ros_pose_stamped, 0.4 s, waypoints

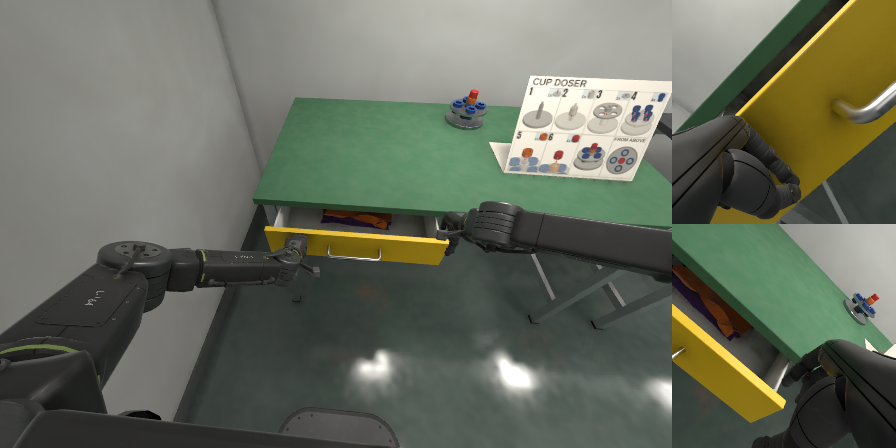R 527 -225 932, 0 0 -100, 100 0 0, 35, tips 12 6 104, 13 72 106, 5 37 63, -8 33 55, -18 32 50. L 583 149 749, 28 0 -96, -96 2 -28, 0, tips 12 -32 104, 15 -40 105, 6 -35 57, -8 -34 52, -18 -33 47. Base. Head 5 50. Camera 130 6 1444, 64 6 -77, 9 -100 0
right_pose: {position: {x: 0.5265, y: -0.2245, z: 0.9325}, orientation: {x: -0.708, y: -0.706, z: 0.000, w: 0.002}}
right_gripper: {position: 0.0353}
right_thumb: {thumb_x: 0.0125, thumb_y: 0.0064, thumb_z: 0.1042}
right_index: {index_x: 0.0128, index_y: 0.0720, index_z: 0.1055}
right_middle: {middle_x: 0.0054, middle_y: 0.0367, middle_z: 0.0626}
right_ring: {ring_x: -0.0081, ring_y: 0.0335, ring_z: 0.0555}
right_little: {little_x: -0.0182, little_y: 0.0325, little_z: 0.0496}
left_pose: {position: {x: 0.5828, y: 0.1489, z: 0.7489}, orientation: {x: -0.693, y: 0.707, z: -0.097, w: 0.101}}
left_gripper: {position: 0.0000}
left_thumb: {thumb_x: 0.0117, thumb_y: -0.0320, thumb_z: 0.1036}
left_index: {index_x: 0.0152, index_y: -0.0403, index_z: 0.1046}
left_middle: {middle_x: 0.0058, middle_y: -0.0354, middle_z: 0.0574}
left_ring: {ring_x: -0.0080, ring_y: -0.0342, ring_z: 0.0519}
left_little: {little_x: -0.0177, little_y: -0.0331, little_z: 0.0470}
base: {forward: 0.0000, left: 0.0000, turn_left: 0.000}
head: {pan: 0.088, tilt: 0.873}

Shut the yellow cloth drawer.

right_pose: {position: {x: 0.5268, y: -0.2247, z: 0.9322}, orientation: {x: -0.708, y: -0.706, z: 0.000, w: 0.002}}
right_gripper: {position: 0.0354}
right_thumb: {thumb_x: 0.0126, thumb_y: 0.0065, thumb_z: 0.1042}
right_index: {index_x: 0.0128, index_y: 0.0724, index_z: 0.1053}
right_middle: {middle_x: 0.0047, middle_y: 0.0367, middle_z: 0.0629}
right_ring: {ring_x: -0.0081, ring_y: 0.0336, ring_z: 0.0549}
right_little: {little_x: -0.0181, little_y: 0.0325, little_z: 0.0497}
left_pose: {position: {x: 0.6309, y: 0.1484, z: 0.7489}, orientation: {x: -0.695, y: 0.699, z: -0.116, w: 0.120}}
left_thumb: {thumb_x: 0.0120, thumb_y: -0.0362, thumb_z: 0.1023}
left_index: {index_x: 0.0162, index_y: -0.0403, index_z: 0.1046}
left_middle: {middle_x: 0.0058, middle_y: -0.0364, middle_z: 0.0577}
left_ring: {ring_x: -0.0080, ring_y: -0.0346, ring_z: 0.0507}
left_little: {little_x: -0.0177, little_y: -0.0341, little_z: 0.0460}
base: {forward: 0.0001, left: 0.0000, turn_left: 0.000}
